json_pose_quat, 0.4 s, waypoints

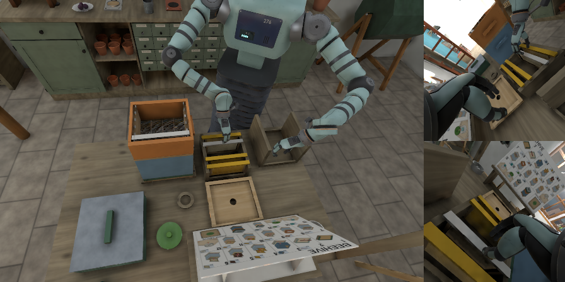R 418 7 144, 0 -1 -100, 87 48 0, 25, tips 13 20 105, 17 58 105, 3 58 105. L 488 261 264, 0 0 -100, -49 87 0, 31, tips 12 -18 104, 18 -61 105, 4 -61 105. Base. Camera 1032 82 985, -56 -12 -82, -33 94 8
{"right": {"position": [0.418, 0.007, 0.144], "rotation": [0.001, 0.508, 0.862, -0.003], "gripper": 0.025, "thumb": [0.013, 0.020, 0.105], "index": [0.017, 0.058, 0.105], "middle": [0.003, 0.058, 0.105]}, "left": {"position": [0.488, 0.261, 0.264], "rotation": [0.001, 0.252, -0.968, 0.001], "gripper": 0.031, "thumb": [0.012, -0.018, 0.104], "index": [0.018, -0.061, 0.105], "middle": [0.004, -0.061, 0.105]}, "base": [0.000, 0.000, 0.000]}

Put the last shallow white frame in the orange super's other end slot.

{"right": {"position": [0.422, 0.005, 0.104], "rotation": [0.001, 0.504, 0.864, 0.001], "thumb": [0.013, 0.021, 0.104]}, "left": {"position": [0.489, 0.261, 0.265], "thumb": [0.012, -0.017, 0.104]}}
